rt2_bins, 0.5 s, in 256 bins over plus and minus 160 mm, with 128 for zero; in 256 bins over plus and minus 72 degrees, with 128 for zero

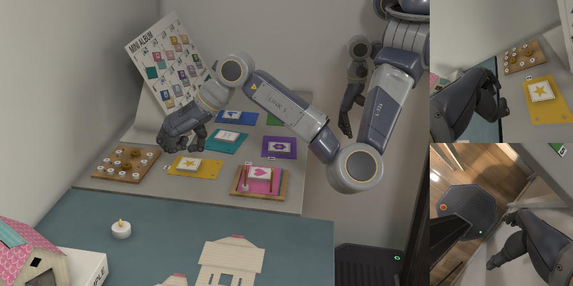R 102 -169 761, -65 4 -76, 76 7 -64, 96, tips 15 -12 123, 21 106 124, 4 106 125, -13 107 122, -28 104 102. L 541 341 881, 1 -7 -100, -97 -25 1, 11, tips 17 -28 106, 17 -66 108, 6 -43 74, -10 -40 66, -22 -39 60. Base. Camera 273 1249 1401, 19 -87 -46, -98 -21 0

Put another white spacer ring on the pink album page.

0 128 128 128 128 128 128 0 128 128 128 128 128 128 128 128 128 128 128 128 128 128 128 184 131 128 133 129 165 224 128 128 128 128 128 128 128 128 128 128 128 128 128 128 128 128 128 128
